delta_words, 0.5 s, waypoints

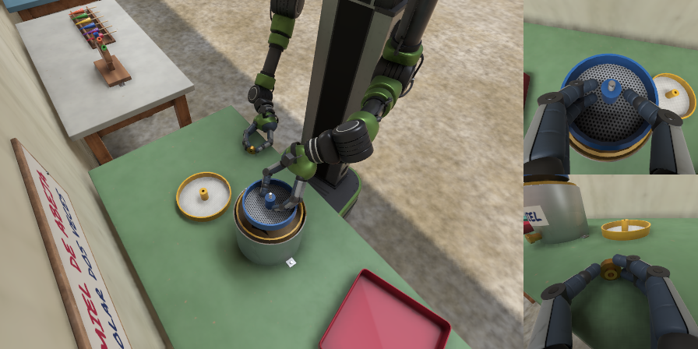R -31 817 723, -41 15 -90, -91 0 41, 21, tips 0 -22 145, 12 11 146, -12 20 146. L 26 645 400, -57 66 -49, -65 0 76, 36, tips 0 27 146, 12 -26 147, -12 -26 147. Base. Camera 840, 0 81 59, 100 0 0

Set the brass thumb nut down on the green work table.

R down 3 near 1 tipaway 1 tipright 1 open 17t500490500i500515500m500509500 L right 0 open 1t500500500i500499500m500499500 B500500500
